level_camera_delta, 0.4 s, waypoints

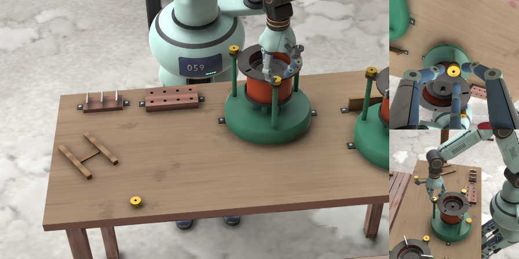R 169 1039 1412, 0 100 0, -100 0 10, 41, tips 0 -29 146, 27 9 146, -22 18 146. Base. Camera 1289, -3 66 75, 100 5 0

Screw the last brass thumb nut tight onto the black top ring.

R456490474500469500503t500499500i500504501m496497500 B500500500
